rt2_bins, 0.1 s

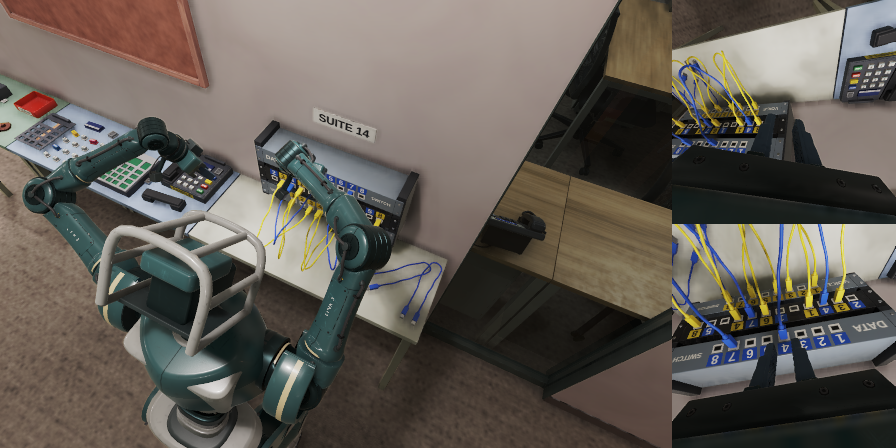R 530 15 1111, 51 4 -86, -6 100 0, 22. L 413 289 1109, 40 -18 -90, 41 91 -1, 26. Base. Camera -128 -345 1929, 54 23 -81, 44 -90 4

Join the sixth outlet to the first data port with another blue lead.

0 114 128 131 128 129 141 195 128 128 128 128 128 128 195 128 128 128
